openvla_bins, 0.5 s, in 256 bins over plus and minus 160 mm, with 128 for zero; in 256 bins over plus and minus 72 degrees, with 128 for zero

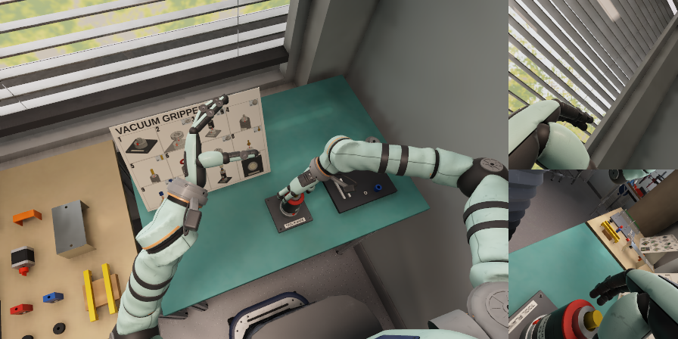R 119 74 878, -5 41 91, -93 31 -19, 67, tips 13 0 104, 18 79 106, 3 79 105. L -27 -68 494, 87 -48 14, 49 87 -6, 81, tips 13 10 103, 18 -89 104, 3 -89 105. Base. Camera 953, 4 -44 -90

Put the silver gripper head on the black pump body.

129 116 106 128 128 128 211 128 128 128 128 128 128 128 128 128 128 128 128 128 128 128 255 128 128 128 128 128 128 128 128 128 128 128 128
